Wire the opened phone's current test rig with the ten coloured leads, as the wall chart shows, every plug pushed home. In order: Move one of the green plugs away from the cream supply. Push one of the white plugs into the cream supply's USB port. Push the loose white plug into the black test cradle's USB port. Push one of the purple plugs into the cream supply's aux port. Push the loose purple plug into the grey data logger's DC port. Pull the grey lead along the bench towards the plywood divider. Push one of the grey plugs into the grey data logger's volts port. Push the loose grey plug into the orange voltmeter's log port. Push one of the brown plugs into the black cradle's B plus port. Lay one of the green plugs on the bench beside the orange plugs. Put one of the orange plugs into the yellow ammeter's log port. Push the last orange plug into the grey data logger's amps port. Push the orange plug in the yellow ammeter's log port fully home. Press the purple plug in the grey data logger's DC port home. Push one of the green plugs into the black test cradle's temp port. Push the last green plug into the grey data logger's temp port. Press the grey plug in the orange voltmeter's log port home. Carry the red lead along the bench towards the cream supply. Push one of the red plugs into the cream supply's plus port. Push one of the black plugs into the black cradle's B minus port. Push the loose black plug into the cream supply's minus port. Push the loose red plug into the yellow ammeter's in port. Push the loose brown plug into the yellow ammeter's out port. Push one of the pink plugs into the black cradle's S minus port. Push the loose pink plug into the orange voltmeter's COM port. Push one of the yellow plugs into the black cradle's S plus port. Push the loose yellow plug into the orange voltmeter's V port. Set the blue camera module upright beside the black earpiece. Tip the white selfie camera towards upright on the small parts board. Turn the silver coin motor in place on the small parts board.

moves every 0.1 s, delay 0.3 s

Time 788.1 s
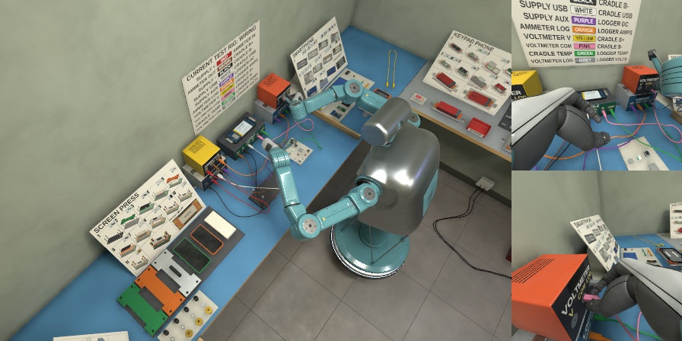C558 R546832561448567553572501570003t512534625i516559626m507545562e618802544 L530822477534582547582499443011t515472625i515434625m506457574e551810374

R533485490491493489500i500503500m499499508e524469514 L518485453476497515500e507487497
R538487491491493488500e528471516 L513490465481498511500e506488497
R543488492491493488500t501500500m499501504e532470515 L509493477487499508500e503492500
R547490493492494490500m500500502e538466512 L505497488493500504500
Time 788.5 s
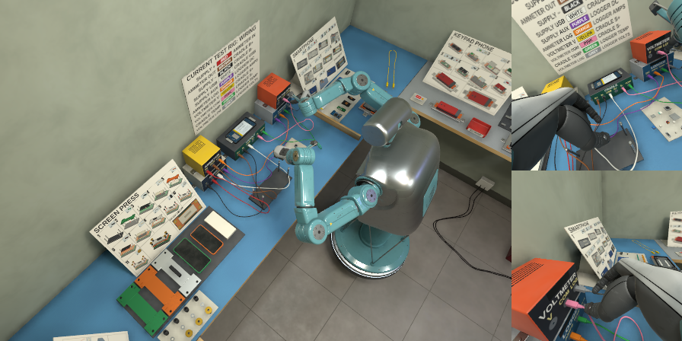C558 R558825555451576543566500575011t514528624i515565625m507544568e627789548 L537815453509598515585500447011t515472625i515434625m506457574e555806370

R549493495494495492500m500500502e540466508
R546495495495496493500m500500502e538472506
R540496496495497494500m500500502e531483508
R528498498496499495500e521492508
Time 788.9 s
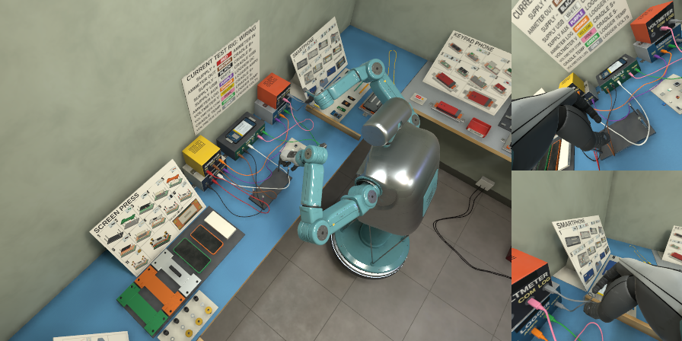C558 R577821551458586531559500581011t515528624i515566625m506544572e642776553 L539813446501600504586501448011t515472625i515434625m506457574e556804369

R518498499498499497500
R509499499
L500500500499500500500
R500500500
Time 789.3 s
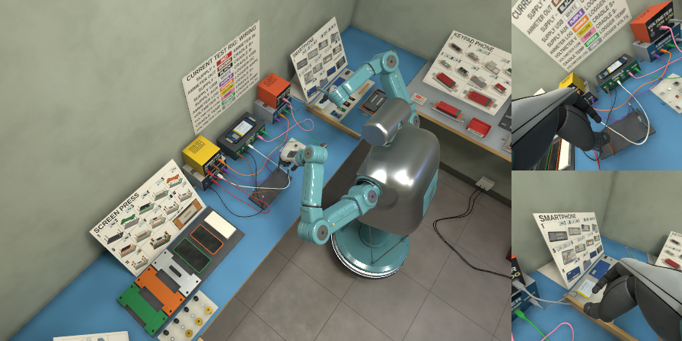C558 R590820550463589525556500583011t515528624i515566625m506543574e652771556 L539813446501600504586501448011t515472625i515434625m506457574e556804370

hold
R500499500 L500499500
R501494499e497503504 L501494500e496501503
R502486499e497500506 L502486499e494498506
R502478499e500491502 L502479499501500500500e495492508
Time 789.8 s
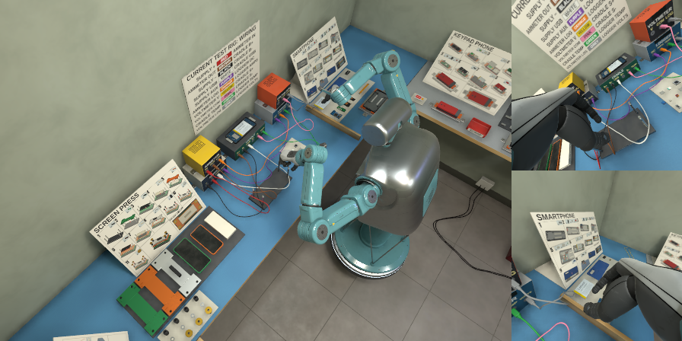C558 R591820550463590525556500583011t515528624i515566625m506543574e652771556 L539813446502600503586500448011t515472625i515434625m506457574e556803370

R501473499e503483497 L501473499e495488509
R500473500e504480495 L500472499e496486511
R499476501e504480495 L499476500e498485509
R499478500e503481495 L499478501e499485507
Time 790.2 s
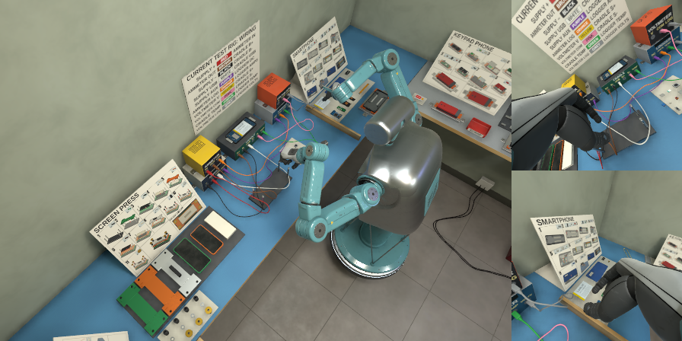C558 R592813549463589525556500583011t515528624i515566625m506543574e653767557 L539806446501600504586501448011t515472625i515434625m506457574e554800373

R499481500e502483496 L499481501e500486507
R498487501e502485497 L498487502e501489504
R498495502e500492499 L498495502499500500500e499496504
R499500501 Le498501505
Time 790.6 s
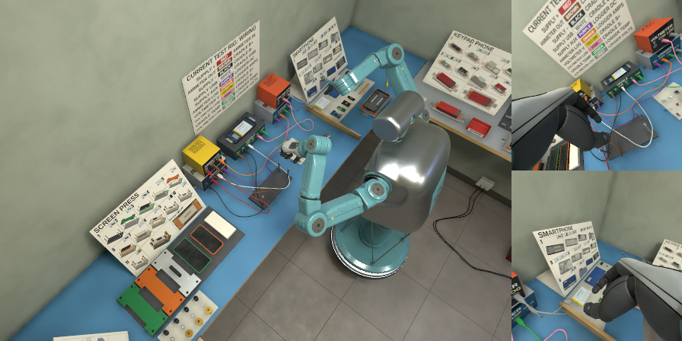C558 R592802549463590525556500583011t515528624i515566625m506543574e654759555 L539796446501600504585501448011t515472625i515434625m506457574e553794377

hold
hold
hold
R500499500 B500500499
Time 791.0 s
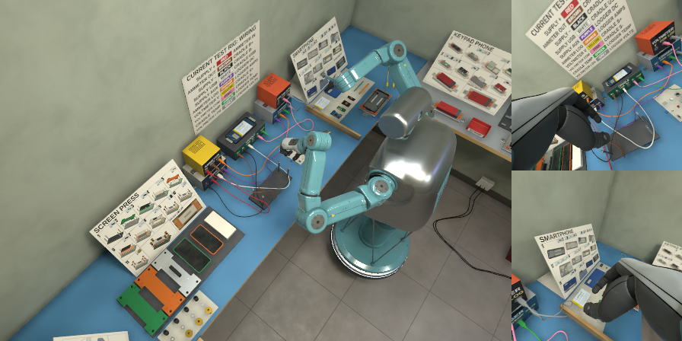C558 R591801550463590525556500583011t515528624i515566625m506543574e654757555 L538794447502600503586500448011t515472625i515434625m506457574e553793378

L500500500 B500495492
B502486478
B504476461
R502501504499500500500 B504467447
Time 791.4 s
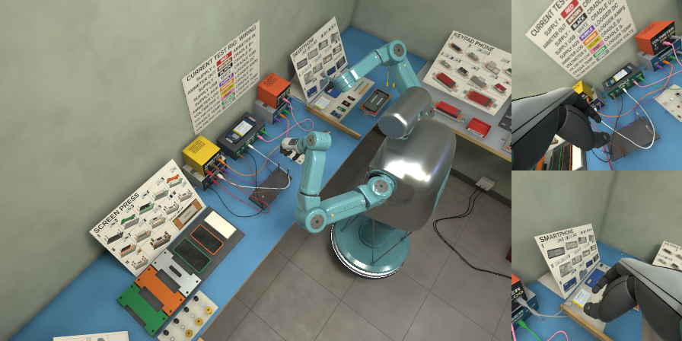C558 R591800550463590525557500582011t515528624i515566625m506543574e655757555 L539794447502600503585500448011t515472625i515434625m506457574e553793380

B504461438
R501499500 B505459434
B505460435
B504464441
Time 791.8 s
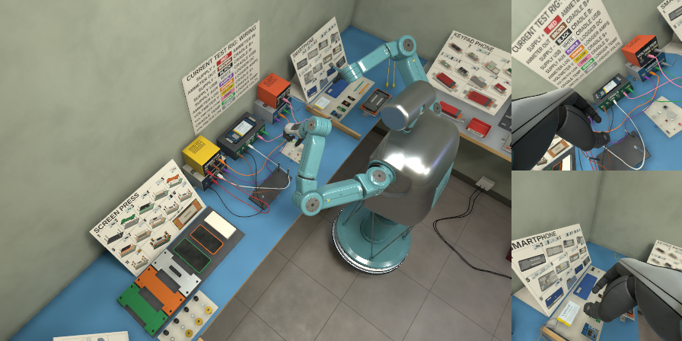C558 R612801570467590529567500575011t515528624i515566625m506543574e679757569 L546794475502600503578500437011t515472625i515434625m506457574e551793411

B504470451
R500499498 B503479465
B501489482
hold
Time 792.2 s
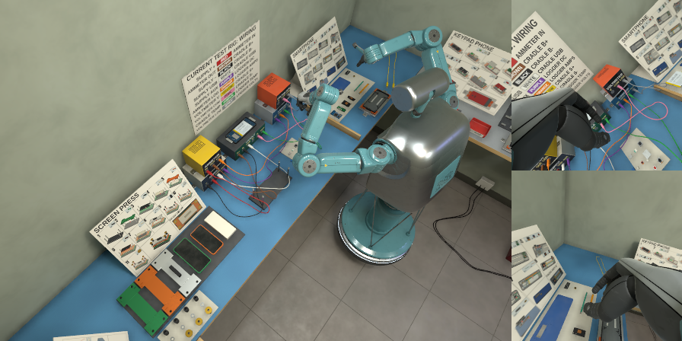C558 R646801596473590535579500561011t515528624i515566625m506543574e710757581 L564794514502600502565500424011t515472625i515434625m506457574e556793448

hold
hold
hold
hold
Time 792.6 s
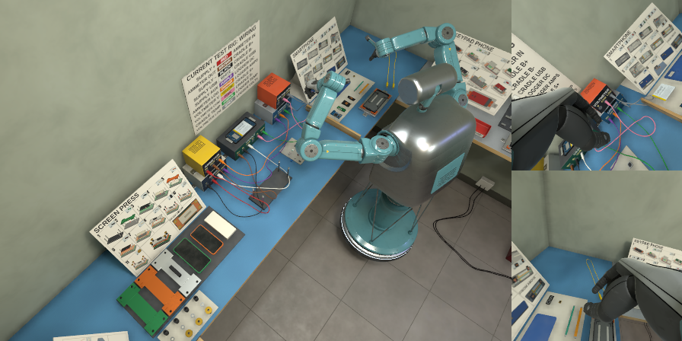C558 R656800600475590536582500557011t515528624i515566625m506543574e716757582 L569793523502600502561500421011t515472625i515434625m506457574e558793454

hold
R500500500500500501500
R502500504501503504500e505497499
R506501508502507509500e513491496
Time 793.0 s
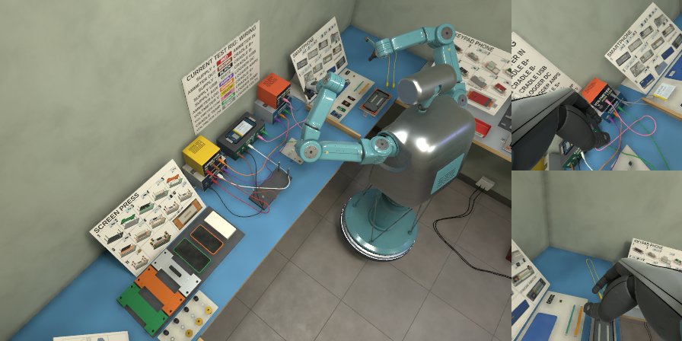C558 R655800600475590536582500557011t515528624i515566625m506543574e716757582 L569794523502600502561500421011t515472625i515434625m506457574e558793454

R510501513502512518500e523488496
R514501519503517525500e531495502
R519501524502523531500e537505509
R522502528501527534500e541512512
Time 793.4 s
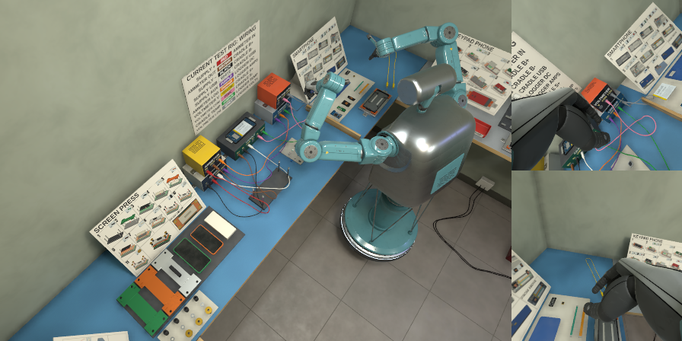C558 R657801604466585541587511549011t515528624i515566625m506543574e721754581 L569794523503600502561500421011t515472625i515434625m506457574e558793454

R525502530500530536500
R527503529498532536500
R527504528496532534500
R526505527494532532500
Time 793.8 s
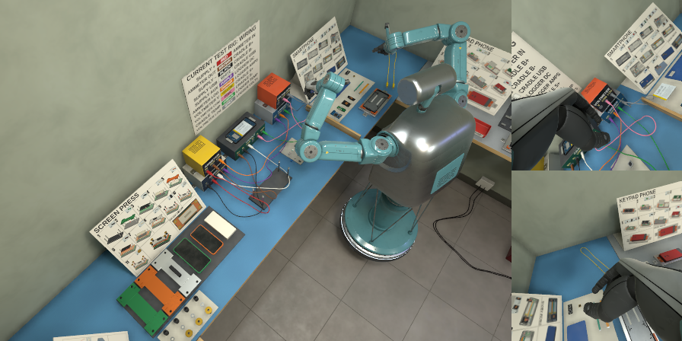C558 R666800616449562560583553516011t515528624i515566625m506543574e737758586 L569794523503600502561500421011t515472625i515434625m506457574e558793454

R525507525493532529500
R524510524492532526500
R524513523491533525500
R525515522490534525500
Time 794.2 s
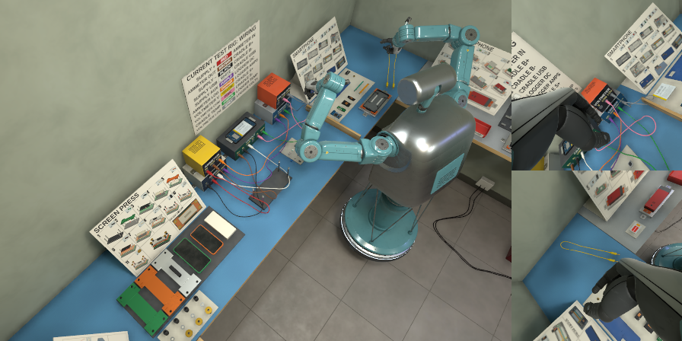C558 R677802628457544579548585479011t515528624i515566625m506543574e752767589 L569793523502600502561500421011t515472625i515434625m506457574e558793454

R525518520488535524500
R524520518487536524500
R522522516486536523500
R521523514485535521500
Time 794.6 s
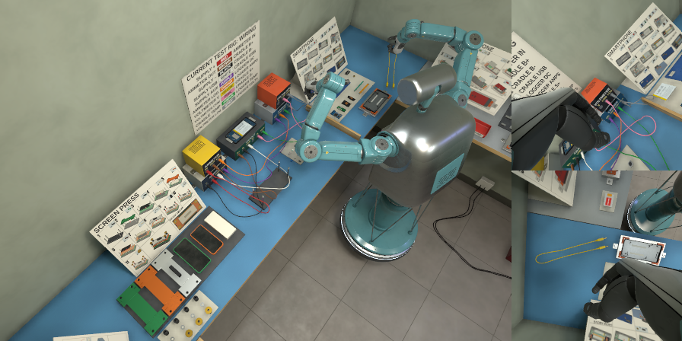C558 R690809638486547587491587452011t515528624i515566625m506543574e761775590 L569793523502600502561500421011t515472625i515434625m506457574e558793454

R518524510484534520500
R515524507482533519500e511512498
R512524503480533518500e509510498
R509525499478533517500e507510499
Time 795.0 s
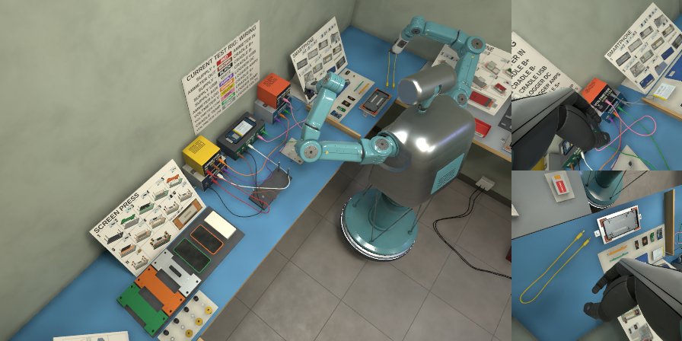C558 R698819643509562578446569452011t515528624i515566625m506543574e767783589 L569793523502600502561500421011t515472625i515434625m506457574e558793454

R506527495475533517500
R503526493474532516500
R502525491472531514500
R501524491472529512500
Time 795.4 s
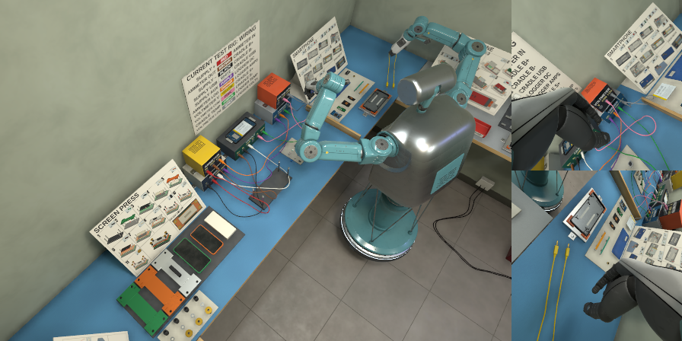C558 R703831641521587545412537470011t515528624i515565625m506543574e770787589 L569793523502600502561500421011t515472625i515434625m506457574e558793454

R500521492473525510500
R500519493475521508500
R499517495479516507500
R500515497482512507500
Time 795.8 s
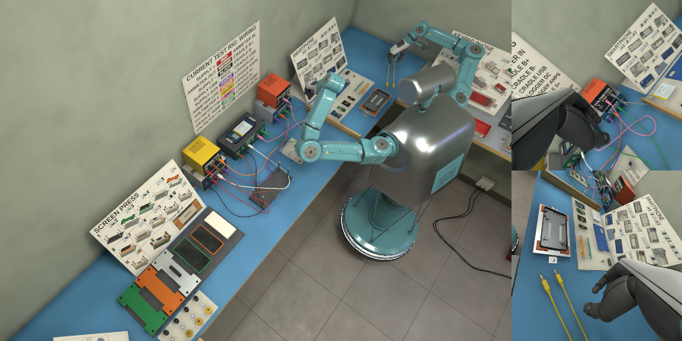C558 R703841636513599499401513501011t515528624i515565625m506543574e771793589 L569793523502600502561500421011t515472625i515434625m506457574e558793454

R500514499484509507500
R501515500486507506500
R500516501487506506500
R500515501487506506500
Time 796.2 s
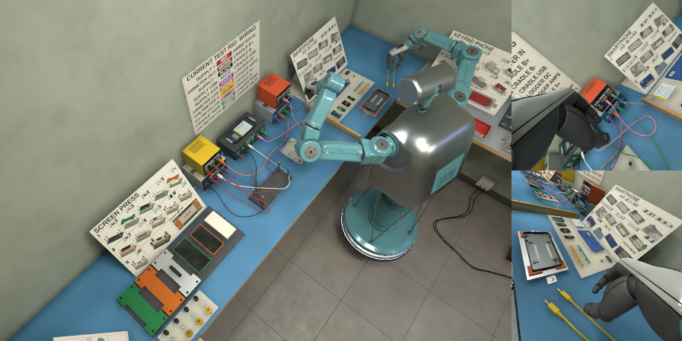C558 R702848633500595470402506518011t515528624i515565625m506543574e770797591 L569793523502600502561500421011t515472625i515434625m506457574e558793454

R500513502489505505500
R501510502491503504500
R501507501494502503500
R500505501496501502500
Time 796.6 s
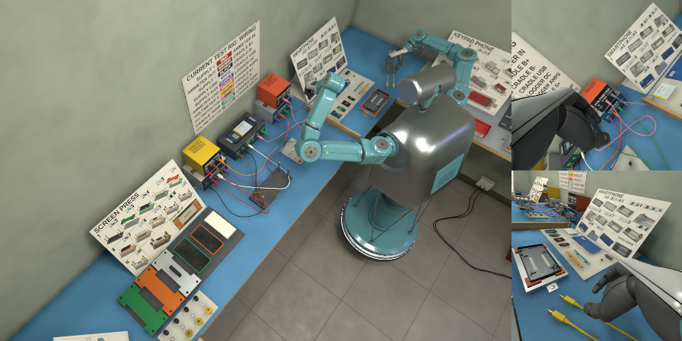C558 R702854633489588453403502525011t515528624i515565625m506543574e767801592 L569793523502600502561500421011t515472625i515434625m506457574e558793454

R500502501498501501500
R500501500
hold
hold
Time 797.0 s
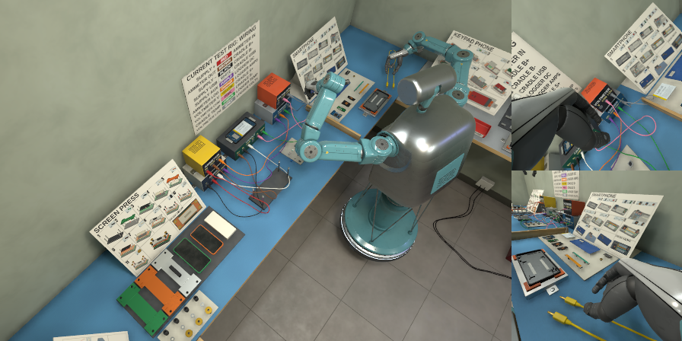C558 R702856634485584448404500527011t515528624i515565625m506543574e765803593 L569793523502600502561500421011t515472625i515434625m506457574e558793454

R499504494
R497507488500499500500
R496511482
R495514479500499500500
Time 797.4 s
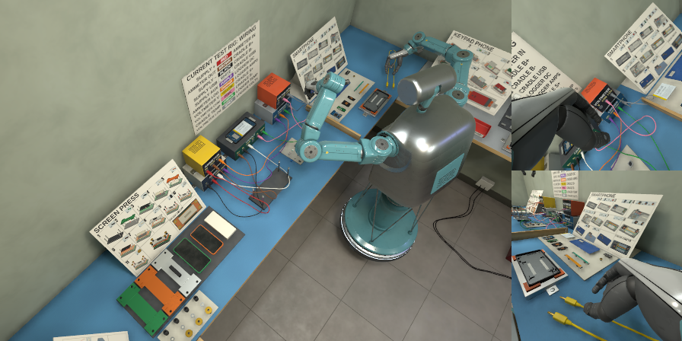C558 R702857632485584448404500527011t515528624i515565625m506543574e766803593 L569794523502600502561500421011t515472625i515434625m506457574e558793454

R496515483500499500500
R497514490
R498512495e499499500
R499509497e499499500
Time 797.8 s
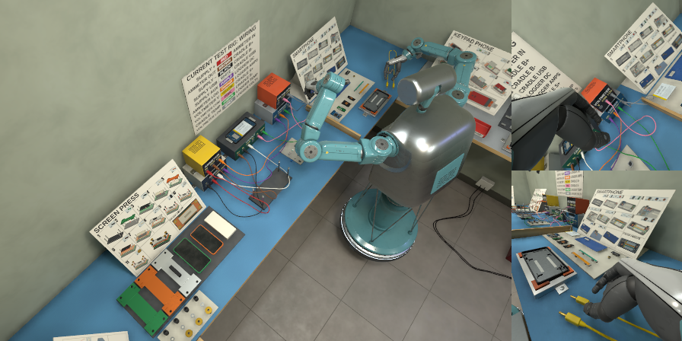C558 R700862624486584447403500526011t515528624i515565625m506543574e770804591 L569793523502600502561500421011t515472625i515434625m506457574e558793454

R500505498
hold
hold
hold
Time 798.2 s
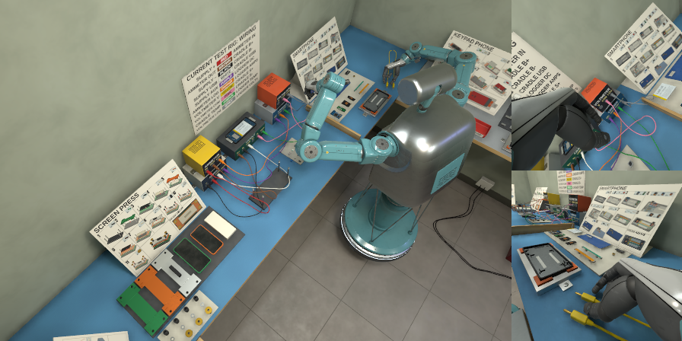C558 R700866623486584447403500526011t515528624i515565625m506543574e770805591 L569794523502600502561500421011t515472625i515434625m506457574e558793454

R500501500
hold
hold
R500501500
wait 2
Rt500504500i500495500
hold
Ri500495500
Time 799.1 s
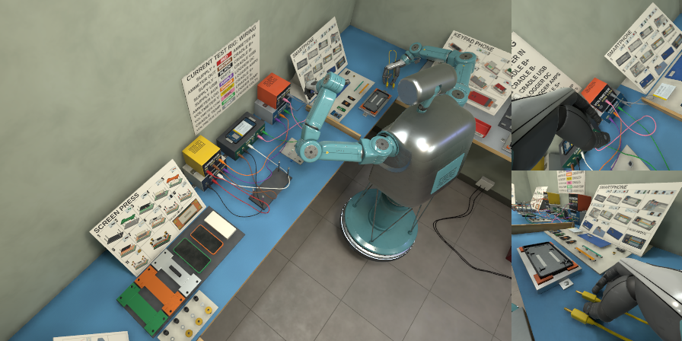C558 R700866623486584447403500526011t515528624i515565625m506543574e770805591 L569793523502600502561500421011t515472625i515434625m506457574e558793454

Rt499504500i500495500
Rt499504500i500495500
Rt499504500i501494500
Rt499505500i501494500
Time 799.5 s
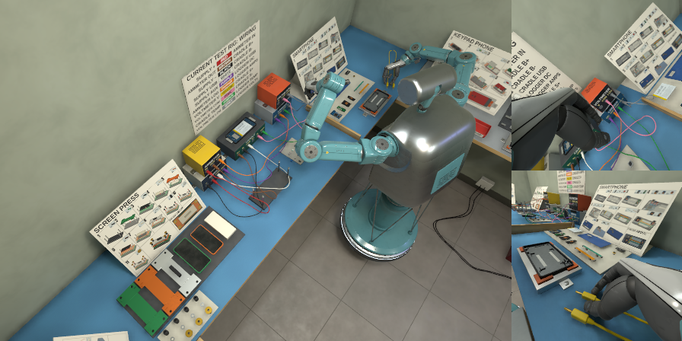C558 R700866623486584447403500526005t516532624i515560626m506543574e770805591 L569793523502600502561500421011t515472625i515434625m506457574e558793454

Rt499502499i500497499
Rt500508497i501492496m500500499
Rt501515495i503486494m500500497
Rt501519493i503482492
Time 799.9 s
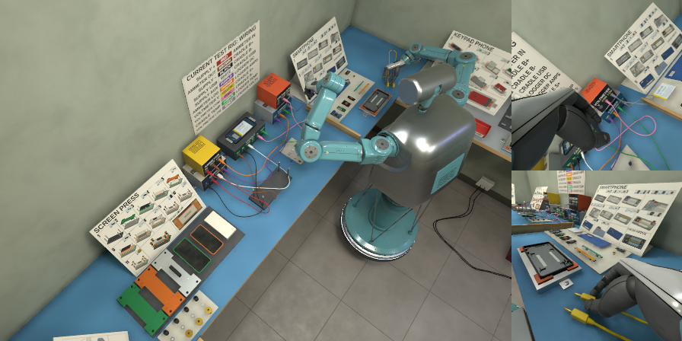C558 R700866623486584447403500526001t516534625i516557626m506544574e770805591 L569793523502600502561500421011t515472625i515434625m506457574e558793454

Ri503483493m500500497
Rm500500497
Rt500512496i502488496m500500497
Rt500507498i501493498m500500497
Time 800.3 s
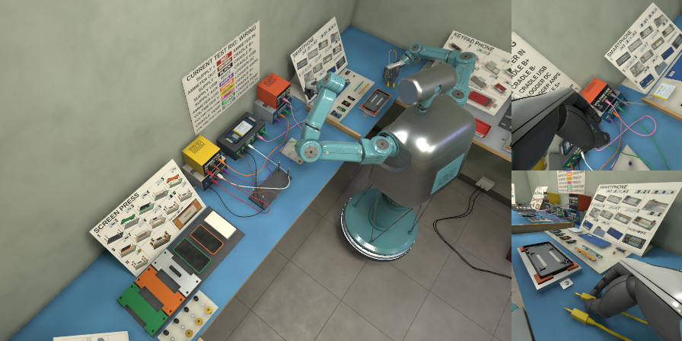C558 R700866623486584447403500526000t516535624i516555625m506544571e770805591 L569793523502600502561500421011t515472625i515434625m506457574e558793454

Rm500500497
R500497500m500500497
R500492500m500500497
R500485500
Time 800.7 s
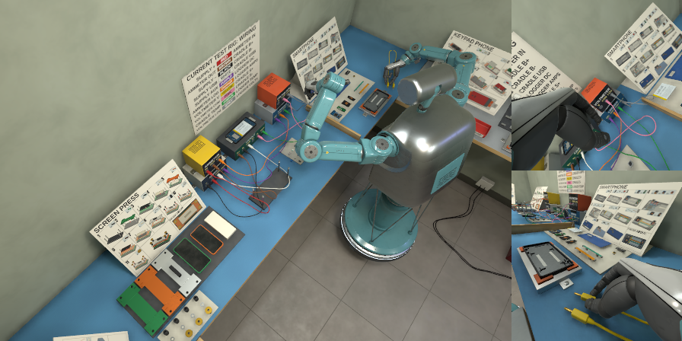C558 R700866623486584447403500526000t516535624i516556626m506544568e770805591 L569793523502600502561500421011t515472625i515434625m506457574e558793454

R500478500m500500497
R500477500
R500481500
R500489500
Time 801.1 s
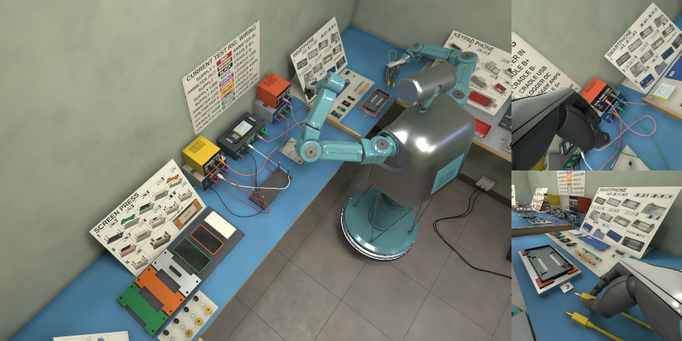C558 R700859623486584447403500526000t516535624i516556626m506544564e771803590 L569793523502600502561500421011t515472625i515434625m506457574e558793454

R499495500
hold
hold
hold
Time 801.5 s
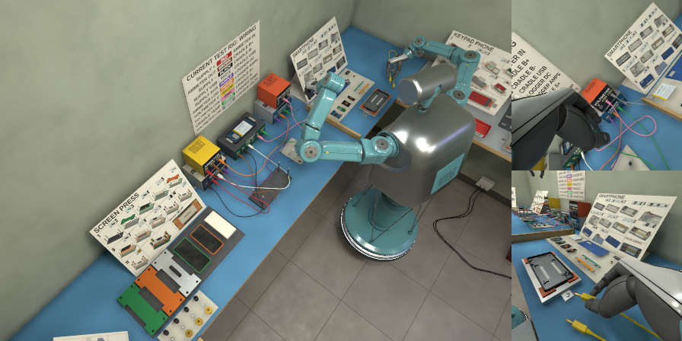C558 R700855623486584447403500526000t516535624i516556626m506544563e772802589 L569793523502600502561500421011t515472625i515434625m506457574e558793454

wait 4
R501499502502499500500
R502497504505498499500
R504494507509497498500
R506492510512496497500
R508489513515494496500
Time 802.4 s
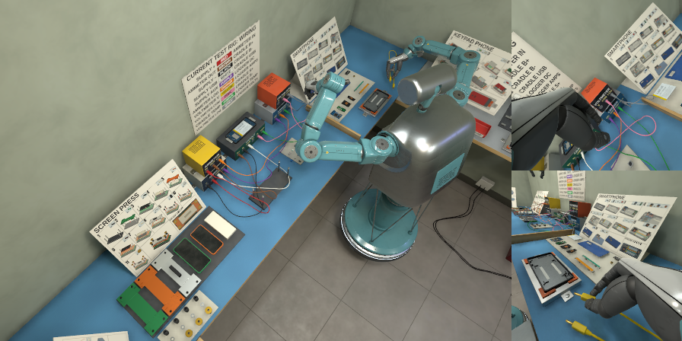C558 R700855624487585449403500525000t516535624i516556626m506544563e772801589 L569793523502600502561500421011t515472625i515434625m506457574e558793454

R510487515518492495500
R511485517520491494500
R512483519521490494500
R512482520521489494500
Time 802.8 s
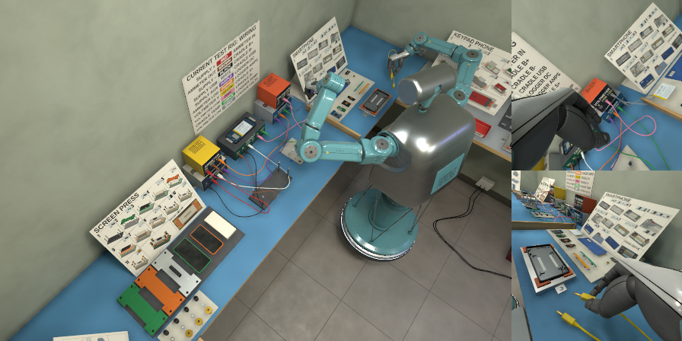C558 R703851629494594465402501518000t516535624i516556626m506544563e773799589 L569793523502600502561500421011t515472625i515434625m506457574e558793454

R512483519521487493500
R512483520522485492500
R511482522525482491500
R510480524528478490500
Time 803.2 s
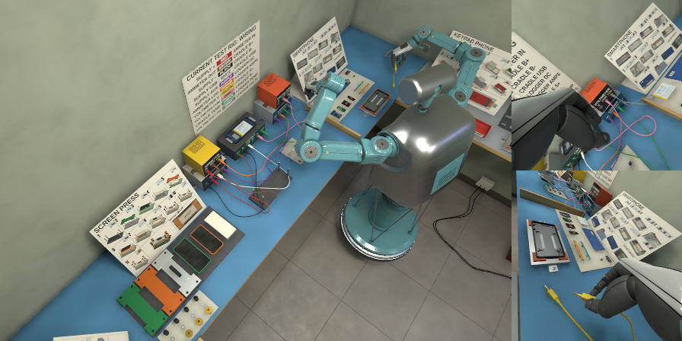C558 R709843639507600499400507501000t516535624i516556626m506544563e774795588 L569793523502600502561500421011t515472625i515434625m506457574e558793454

R510478525530474488500
R508473526531470485500e501490499
R507470526532468483500e499490498
R503466524531467482500t501509498i501491497m500501500e500491498
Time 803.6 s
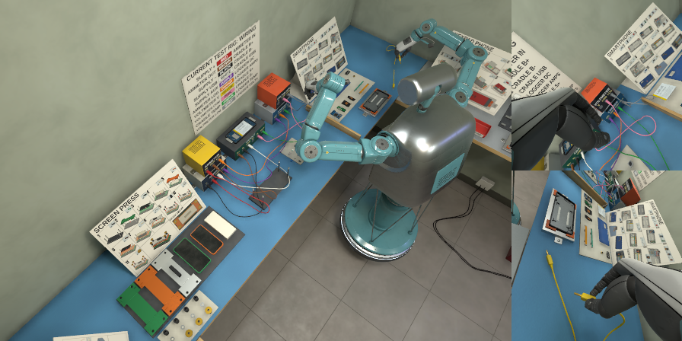C558 R714836649515592535405523480000t516535624i516556626m506544563e774793587 L569793523502600502561500421011t515472625i515434625m506457574e558793454

R500465521530466481500t501508498i501492497e500492498
R496462517528466482500
R494463513525467482500
R492463509522468483500
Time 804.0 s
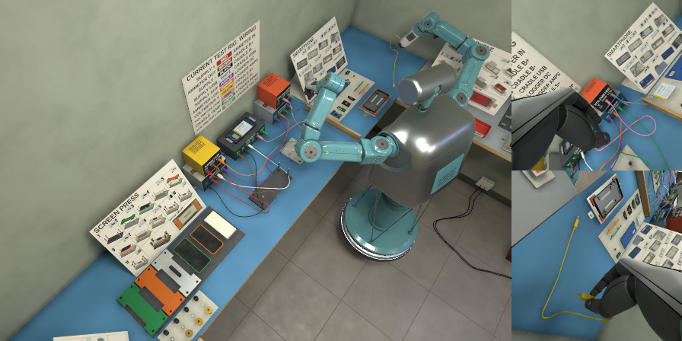C558 R716822662507563577430559459001t516535624i516556626m506544563e774789587 L569794523502600502561500421011t515472625i515434625m506457574e558793454

R491464506521468484500
R491463502522468485500
R492463499524468484500
R493462497525469484500
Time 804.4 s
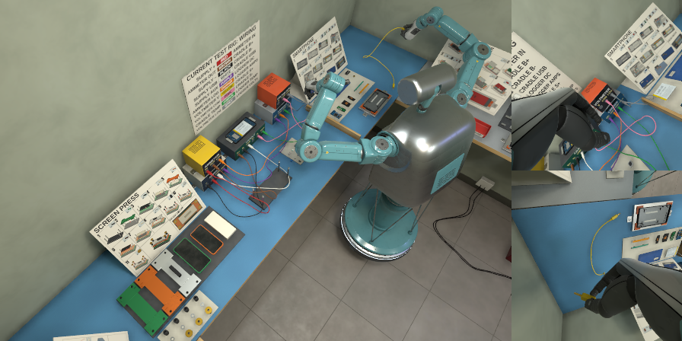C558 R712805667477534591470587460001t516535624i516556625m506545563e774786586 L569793523502600502561500421011t515472625i515434625m506457574e558793454

R494461495525470484500
R495461492525471484500
R495461490526473484500e506494494
R496462490526476485500
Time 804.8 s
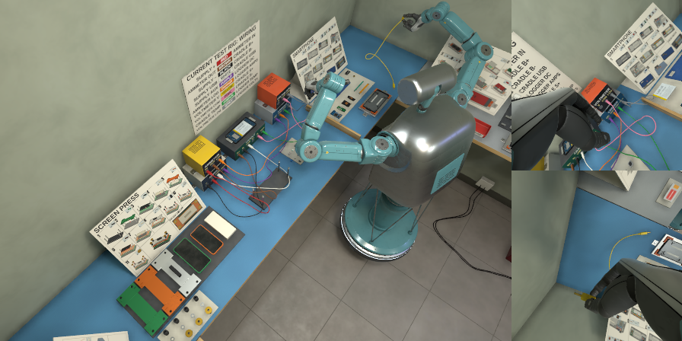C558 R707788666443514581506599487001t516535624i516556625m506545563e776786584 L569793523502600502561500421011t515472625i515434625m506457574e558793454

R496462489525478487500
R494462487524480489500
R492461486523481491500
R491461483521481493500
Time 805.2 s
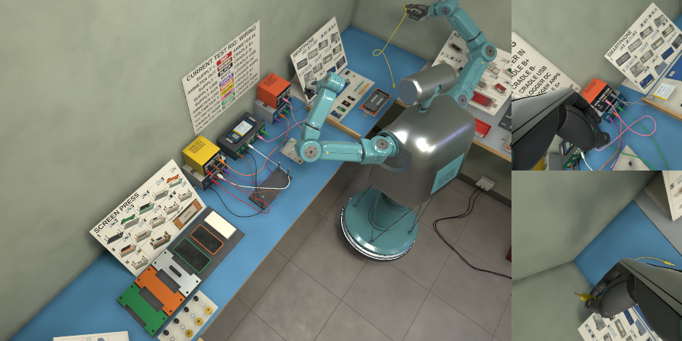C558 R704771661418505557525592529001t516535624i516556625m506545563e778784582 L569793523502600502561500421011t515472625i515434625m506457574e558793454

R490460480520482495500
R490459478520483498500
R491458478519484500500
R494459478518486501500
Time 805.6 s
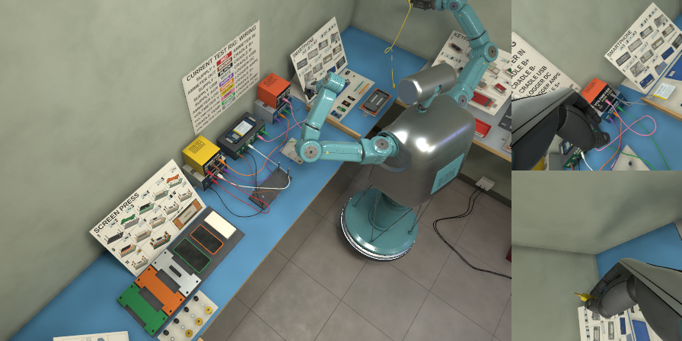C558 R700755654406502533523574563001t516535624i516556625m506545563e778782582 L569794523502600502561500421011t515472625i515434625m506457574e558793454

R496460479518488502500e499493498
R500461480517491503500e500493497
R504462482516494504500e501495497
R507462483515496505500
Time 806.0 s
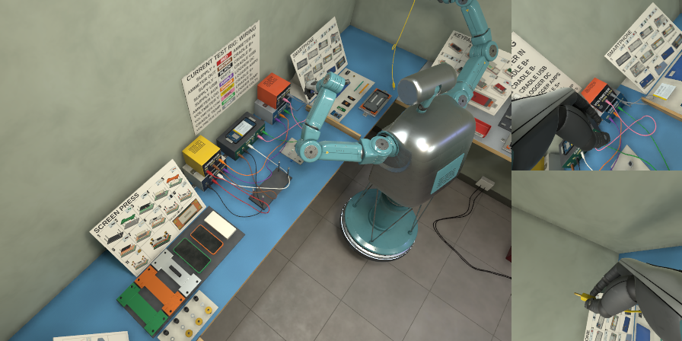C558 R697737643401496511507553584001t516535624i516556625m506545563e777779582 L569793523502600502561500421011t515472625i515434625m506457574e558793454

R510462482515497506500
R512462482516498506500
R514463482515498506500
R515464481514499507500
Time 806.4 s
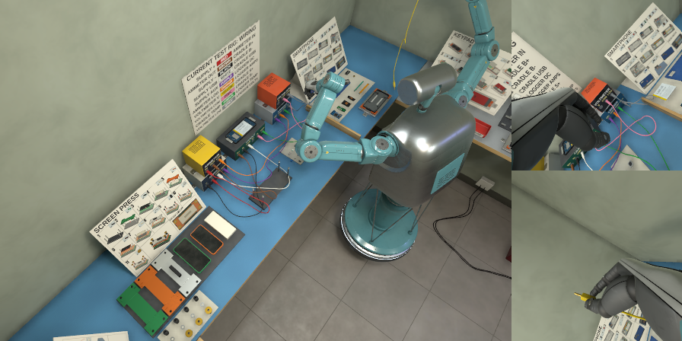C558 R699720635401490501497532595001t516535624i516556625m506545563e777777581 L569793523502600502561500421011t515472625i515434625m506457574e558793454

R515467481513499507500e498498501
R515472482510499505500e497500502
R513477484507500505500
R512481484505500504500
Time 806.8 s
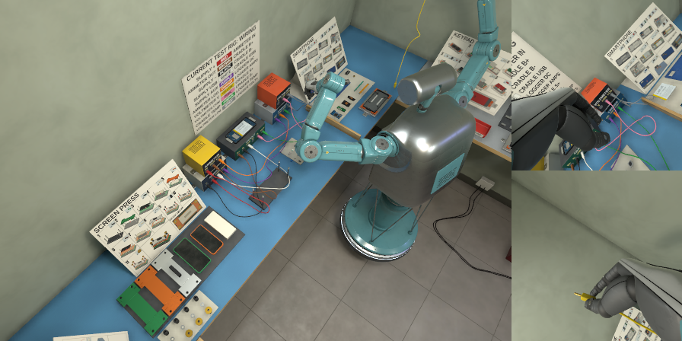C558 R705704627402481495493511599001t516535624i516556625m506545563e777776580 L569794523502600502561500421011t515472625i515434625m506457574e558793454

R511485484503499503500
R509488485501498502500
R508490484500498502500e499499500
R507491482500498502500
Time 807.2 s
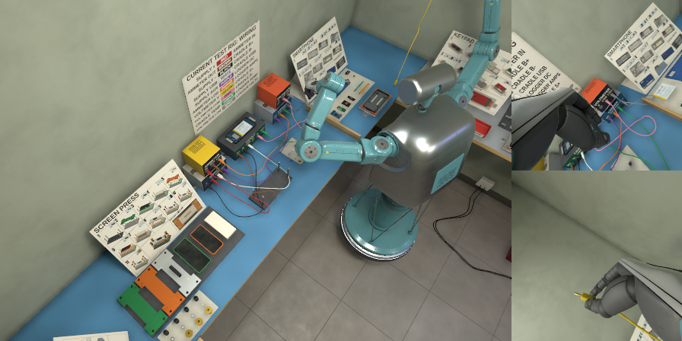C558 R710695620403476493492500600001t516535624i516556625m506545563e777775580 L569793523502600502561500421011t515472625i515434625m506457574e558793454

R506491482500498502500
R506490481500498502500
R505490480500498502500e497498501
R505491480500498502500
